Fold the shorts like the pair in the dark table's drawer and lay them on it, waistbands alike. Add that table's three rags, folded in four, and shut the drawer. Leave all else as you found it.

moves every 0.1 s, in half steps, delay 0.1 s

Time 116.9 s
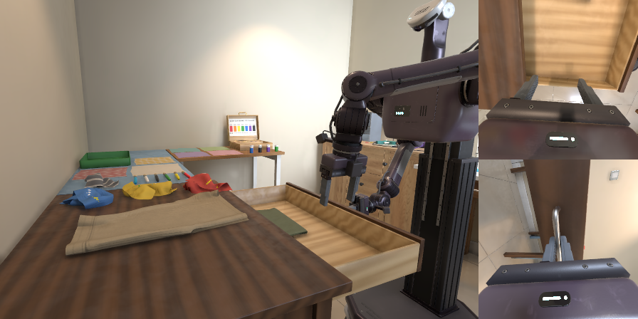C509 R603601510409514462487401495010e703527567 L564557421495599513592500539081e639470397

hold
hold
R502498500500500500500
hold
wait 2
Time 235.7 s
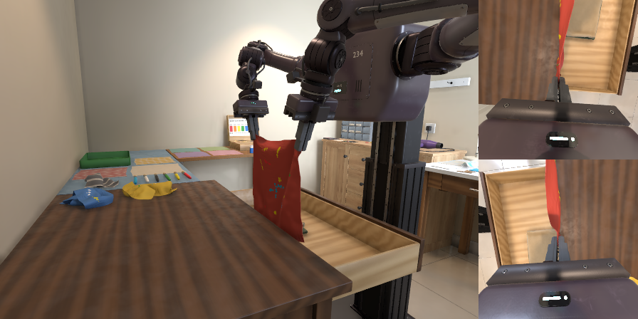C509 R512521471513594468408500461002e519433564 L536521414487594531592500540002e606453351

hold
hold
hold
hold
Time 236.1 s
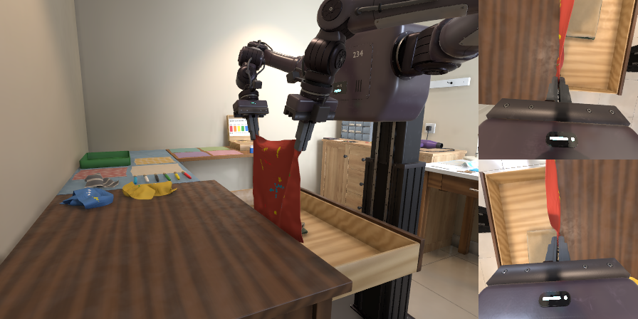C509 R512521471513594468408500461002e519433564 L536521414487594531592500540002e606453351

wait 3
R500506500 L500506500
R497516501 L498516499
R496524500 L496524498
R494530499e487520490 L493528497
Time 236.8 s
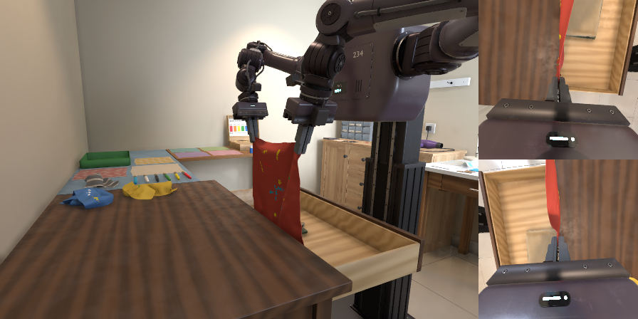C509 R511525471513594468408500461002e517435563 L535525414487594531592500540002e606454351

R490532498e484528491 L490532493502502501500
R486532496 L488532493
R486532496 L485532494
R485530494 L483530493
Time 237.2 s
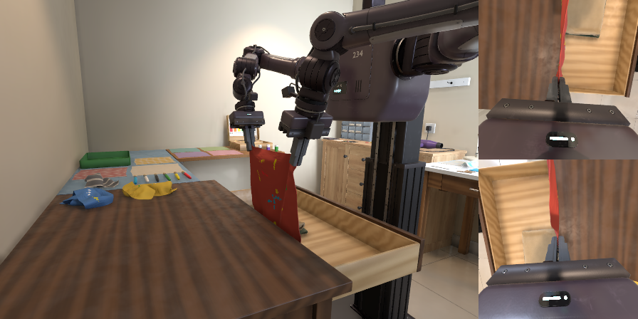C509 R508532470513594468408500461002e514439561 L532532412487594532592500539002e604457352

R482530492 L480528491
R478530491 L478528491
R474528489 L476528490
R472526490 L474528489
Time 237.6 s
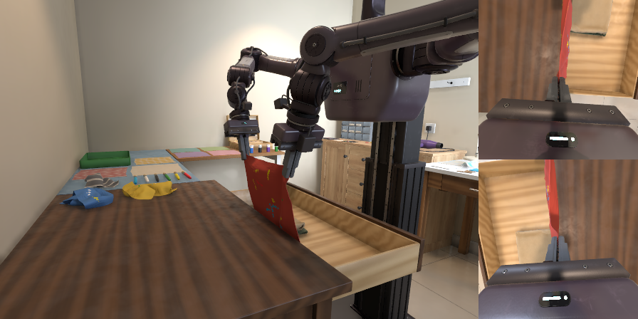C509 R502539468513594469408500461002e512442556 L526539410487594532592500539002e600460353

R472522488 L472524488
R472520488 L472520488
R472518488 L472518488
R472516488 L472514488
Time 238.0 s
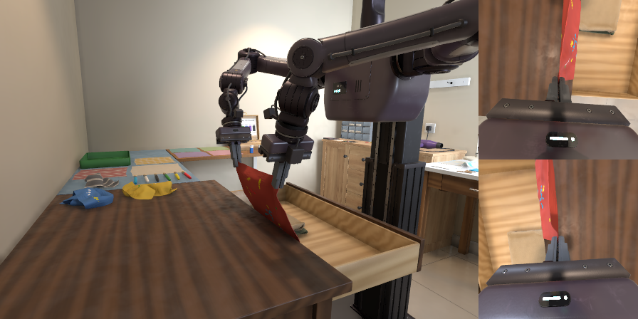C509 R496544465513594468408500461002e509444551 L520544407487594532592500539002e595462354

R472512488 L472512488e472498510
R472510488 L472510488
R472508490 L471508487
R470506489e491498466 L472508488
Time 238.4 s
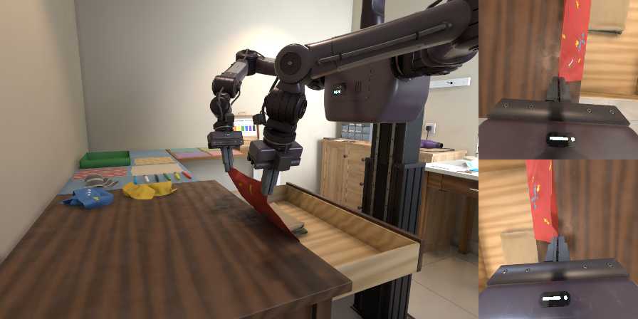C509 R488547462513594468408500461002e507446547 L512547404487594532592500539002e590462357

R471506487e491500466 L472508490
R471506487 L471506487
R471506487 L471506487
R471504487 L471502487
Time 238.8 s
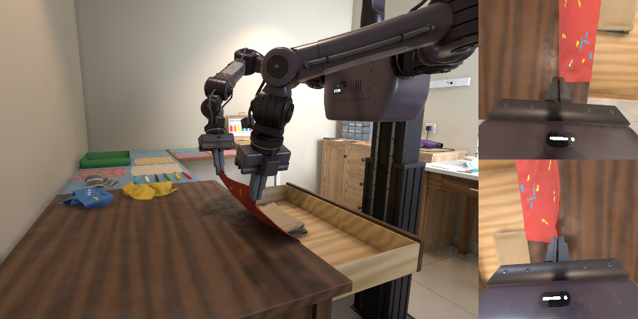C509 R482548459513594468408500461002e506446541 L506548401487594532592500539002e585462360

R472504488 L472502488
R474502489 L474502489
R474500489 L474502489
R473500491 L474500489
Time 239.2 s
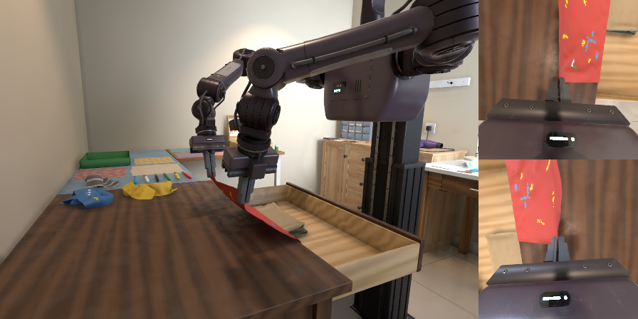C509 R475549456513594468408500461002e505448535 L499549398487594532592500539002e580462363

R473500491 L474500489
R474500489 L474500489
R476500490 L476498490
R480498491 L480498491
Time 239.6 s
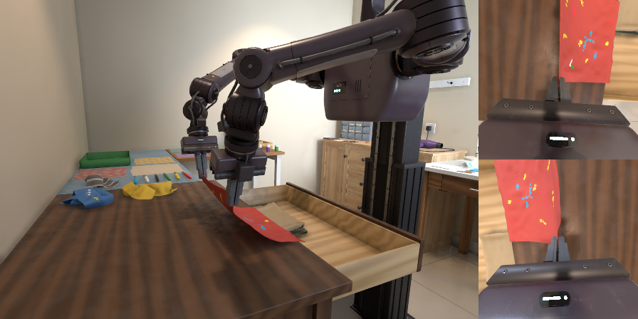C509 R468550454513594468408500461002e504449530 L492549395487594532592500539002e575462367

R485498494 L484498496
R491498496 L491498496
R496498498 L496498498
hold
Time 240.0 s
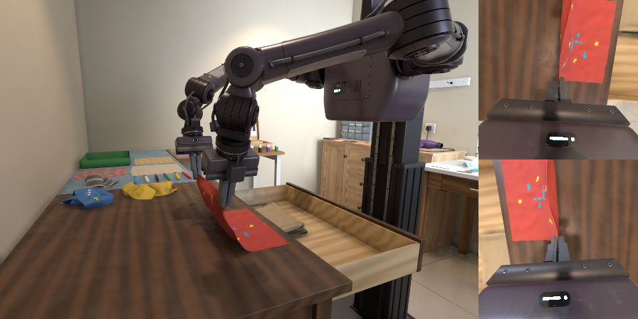C509 R466549453513594468408500461002e504450527 L490549395487594532592500539002e572462369

R502500501
hold
hold
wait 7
R507498503498500504500 L508500501498500504500
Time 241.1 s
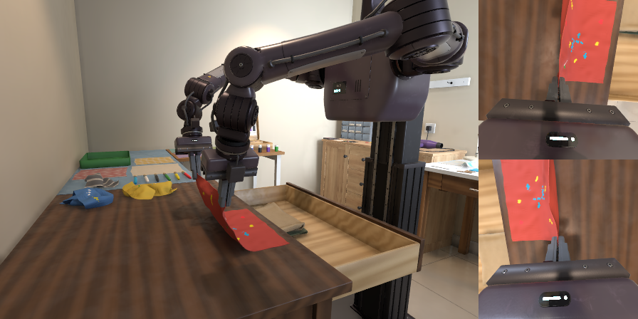C509 R466550453513594468408500461002e504450527 L490549395487594532592500539002e572462369

R513500505497500507500 L514500504497500507500
R518500510496500509500 L520502504496502509500
R522502509495500511500 L524502506495500511500
R524504510494500515500 L525504507494500515500
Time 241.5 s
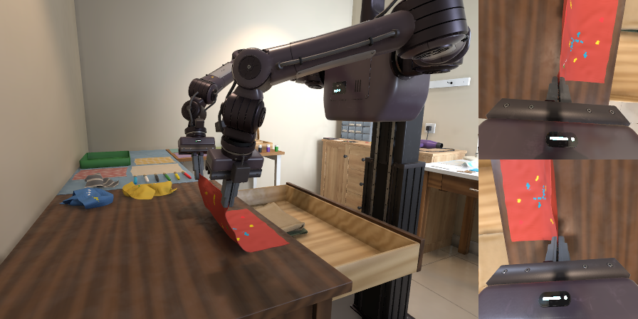C509 R469550454508594466408494461002e504449534 L493550395482594529592506538002e579463364

R524504510494500515500 L527506507494500515500
R526506511494500515500 L527506509494500515500
R526508511494500515500e504520536 L527506509494500515500
R527508514494500515500e505526539 L528508512494500515500
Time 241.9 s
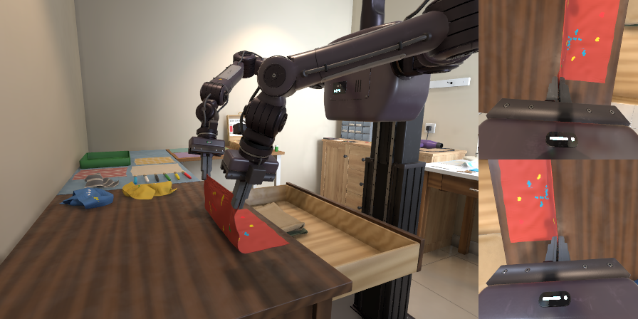C509 R475552456496592461410480462002e506451543 L499552397470592524590520538002e588465358

R529510514494500515500e507516535 L528510512494502515500
R529512513494500515500 L529512513494502515500
R530512511494500515500e507520529 L529514513494500515500
R528514512494500515500e508532532 L528514512494500515500
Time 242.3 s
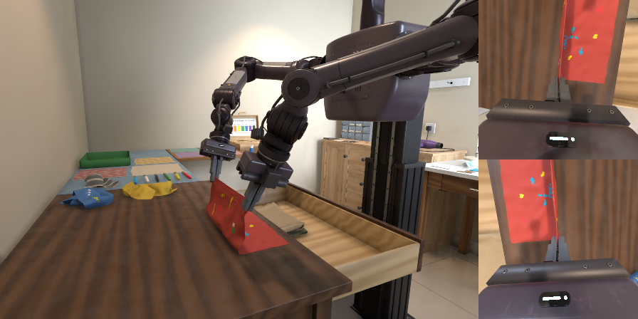C509 R481554459486589457412469464002e508454552 L505555400460589520588532536002e596467354

R527516514494500515500 L528514512496500516500
R525516513495500513500 L526514511496500516500
R524516510495500513500 L526516511495500513500
R525516508495500513500 L525518508495500511500
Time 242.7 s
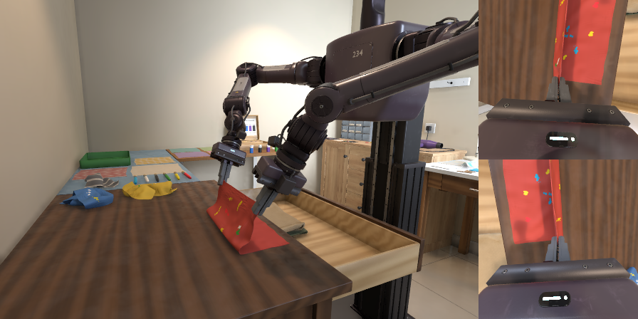C509 R485558461478586454416459465002e510459558 L510558402451586517584541535002e604469352

R522518509495500511500 L523518508495500511500
R522518509495500511500 L522518509495500511500
R522518509495500511500e508526517 L522520509495500511500
R521520511495500511500e511532520 L520518509495500511500
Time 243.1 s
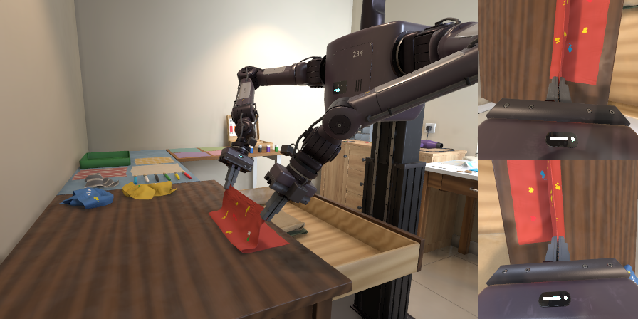C509 R491563463470581450420450467002e511463561 L515563404443581514580550533002e609472352

R519520510495500511500e511532515 L520520509495500511500
R517520507495500511500e507524509 L520520509495500511500e508512501
R518520508495498511500e505520504 L518518508495500511500e506508501
R517518507495500511500 L515518506495500511500
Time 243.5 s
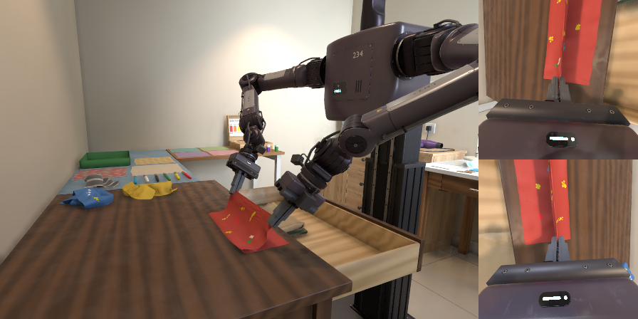C509 R495567465463577448425442468002e513469564 L519567406437577511576557532002e612475351

R517516507495500511500 L515518506495500511500
R515516506498502510500 L515514506494498508500
R514516508501504507500 L517514507494498504500
R514516508502504505500 L515516506495498502500
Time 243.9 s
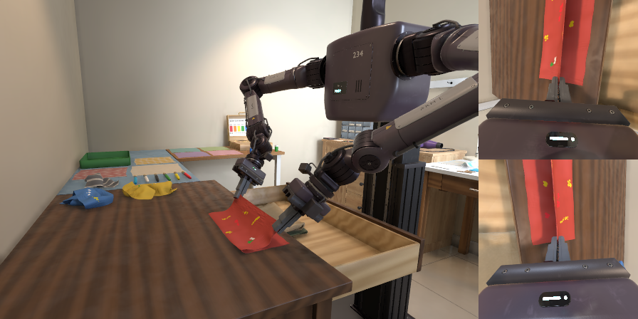C509 R498571466458574447428437470002e514473564 L523571407433574507572563530002e613478352

R513514505502502505500 L513516505495496502500
R513514505502502505500 L513514505494496504500
R513512505502504505500 L511512505494496504500
R511510505502504505500 L511512505
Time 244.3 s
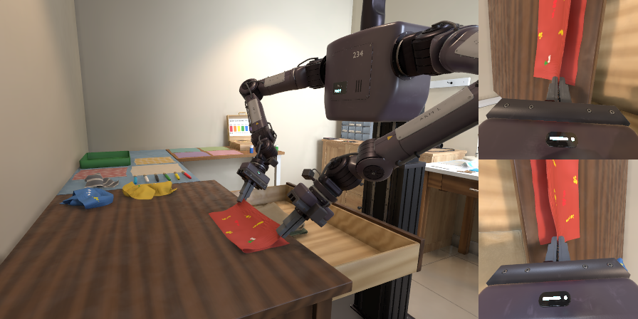C509 R500575467454573450430435471002e514476562 L525575408431573502570565529002e612481353

R509510504500502504500 L509510504497498503500
R506508502500502504500 L507506503495498502500
R504504502500502504500 L506504502
R504502502
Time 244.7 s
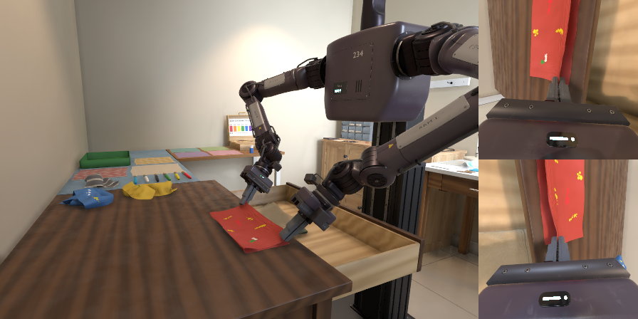C509 R501577468451572451431433471002e513478560 L526576408431572499569567529002e611483354

hold
hold
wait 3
R501498498
hold
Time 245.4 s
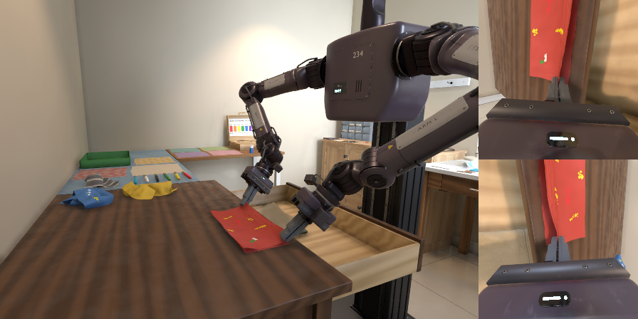C509 R502577467450572451432433471002e513478560 L526577408431572499569567528002e611483354

R501498498
hold
hold
R500498500500500500510 L500498500500498500510
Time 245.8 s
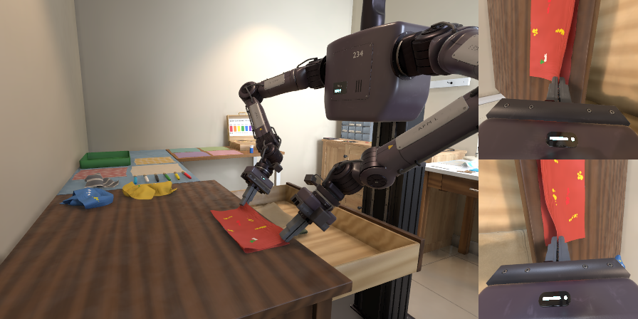C509 R502577467450572451432433471002e513478560 L526577408431572499569567529002e611483354

R498498499500500500512 L498498499500498500512
R496496500 L496496500
R497492501500500500514 L497492501499502502513
R503488503 L504488500
